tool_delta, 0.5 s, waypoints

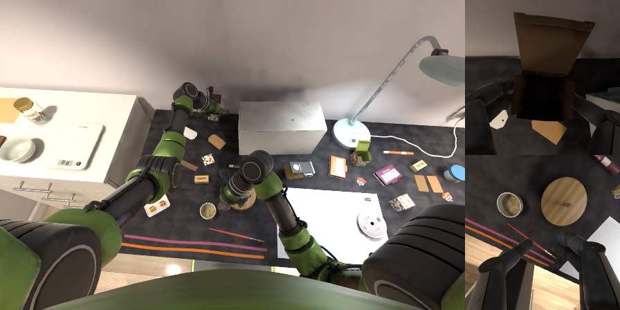R 4 722 193, 0 100 0, 84 0 54, 29, tips 0 -23 145, 12 22 147, -12 22 147. L -87 788 644, 8 91 42, 98 -1 -18, 50, tips 0 33 132, 12 -33 134, -12 -34 134. Base. Head 0 62. Camera 874, 0 88 47, 100 0 0

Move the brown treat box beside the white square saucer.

R500500500500500500501t500500500i500500500m500500500 L319534402500499502485t500497499i500503499m500503499 B500500500
